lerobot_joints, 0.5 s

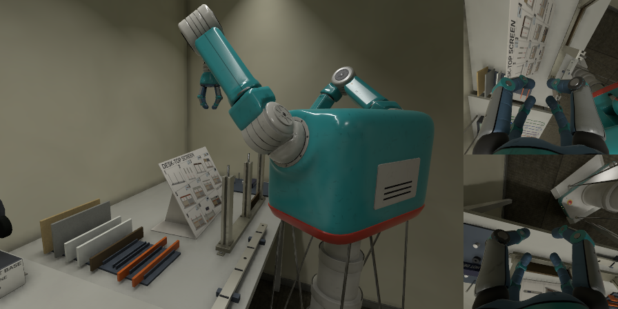R joints 126 45 -137 121 -69 34 152, 382 -197 147, 0 0 -100, -16 99 0, 49, tips 0 -31 123, 32 0 123, 0 31 123, -31 0 123. L joints 142 50 -124 75 -36 90 -44, 482 204 469, 0 0 -100, 19 -98 -1, 30, tips 0 22 121, 21 0 120, 0 -21 120, -21 0 120. Torso joints 397. Base. Camera -404 637 477, 84 -51 -19, -51 -86 3
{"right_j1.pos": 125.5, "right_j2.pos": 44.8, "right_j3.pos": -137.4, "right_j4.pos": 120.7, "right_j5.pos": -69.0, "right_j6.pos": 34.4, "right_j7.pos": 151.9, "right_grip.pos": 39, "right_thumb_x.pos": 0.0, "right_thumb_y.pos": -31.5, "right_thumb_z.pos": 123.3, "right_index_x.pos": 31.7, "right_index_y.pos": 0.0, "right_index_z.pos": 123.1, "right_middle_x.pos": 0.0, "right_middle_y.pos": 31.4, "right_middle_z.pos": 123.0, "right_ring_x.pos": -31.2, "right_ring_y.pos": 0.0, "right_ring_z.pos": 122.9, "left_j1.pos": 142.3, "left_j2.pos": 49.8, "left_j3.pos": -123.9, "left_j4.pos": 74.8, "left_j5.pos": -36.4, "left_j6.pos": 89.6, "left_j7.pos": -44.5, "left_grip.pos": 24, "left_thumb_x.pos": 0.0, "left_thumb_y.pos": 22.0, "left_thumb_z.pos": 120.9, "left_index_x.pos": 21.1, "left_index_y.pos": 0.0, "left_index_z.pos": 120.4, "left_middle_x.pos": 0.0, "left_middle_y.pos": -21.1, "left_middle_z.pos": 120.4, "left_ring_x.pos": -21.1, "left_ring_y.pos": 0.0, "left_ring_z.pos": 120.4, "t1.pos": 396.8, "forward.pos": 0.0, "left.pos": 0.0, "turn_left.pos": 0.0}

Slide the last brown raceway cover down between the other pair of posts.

{"right_j1.pos": 125.5, "right_j2.pos": 44.8, "right_j3.pos": -137.4, "right_j4.pos": 120.7, "right_j5.pos": -69.0, "right_j6.pos": 34.4, "right_j7.pos": 152.0, "right_grip.pos": 39, "right_thumb_x.pos": 0.0, "right_thumb_y.pos": -31.8, "right_thumb_z.pos": 123.2, "right_index_x.pos": 31.8, "right_index_y.pos": 0.0, "right_index_z.pos": 123.1, "right_middle_x.pos": 0.0, "right_middle_y.pos": 31.5, "right_middle_z.pos": 122.9, "right_ring_x.pos": -31.3, "right_ring_y.pos": 0.0, "right_ring_z.pos": 122.8, "left_j1.pos": 137.5, "left_j2.pos": 68.5, "left_j3.pos": -123.5, "left_j4.pos": 93.8, "left_j5.pos": -49.3, "left_j6.pos": 82.8, "left_j7.pos": -24.9, "left_grip.pos": 30, "left_thumb_x.pos": 0.0, "left_thumb_y.pos": 25.9, "left_thumb_z.pos": 122.6, "left_index_x.pos": 25.6, "left_index_y.pos": 0.0, "left_index_z.pos": 122.9, "left_middle_x.pos": 0.0, "left_middle_y.pos": -25.6, "left_middle_z.pos": 123.0, "left_ring_x.pos": -25.6, "left_ring_y.pos": 0.0, "left_ring_z.pos": 122.9, "t1.pos": 397.0, "forward.pos": 0.0, "left.pos": 0.0, "turn_left.pos": 0.0}
